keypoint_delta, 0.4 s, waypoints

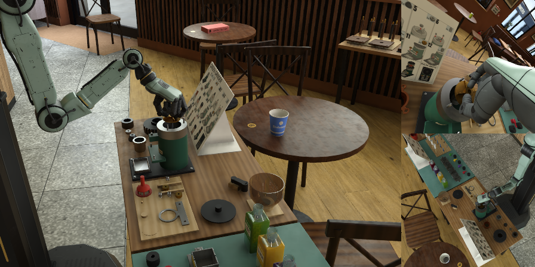R -116 668 1321, 3 100 -5, 96 -4 -27, 8, tips 23 36 128, 24 74 131, 8 54 76, -14 52 68. Base. Camera 1680, 0 49 87, 100 1 0

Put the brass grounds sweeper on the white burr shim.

R498518502510499494494499499t500506497i501492496m500500501r500500500 B500500500
